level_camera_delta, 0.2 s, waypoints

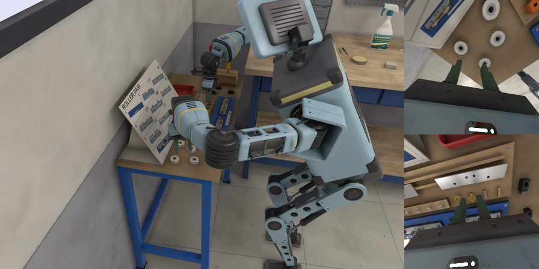R 41 906 1478, -1 100 0, 21 1 98, 24. L -67 880 1048, 0 100 0, 95 0 31, 44. Base. Camera 951, 1 61 79, 100 -1 0

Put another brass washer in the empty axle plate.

R500511500 L500500500 B500500500
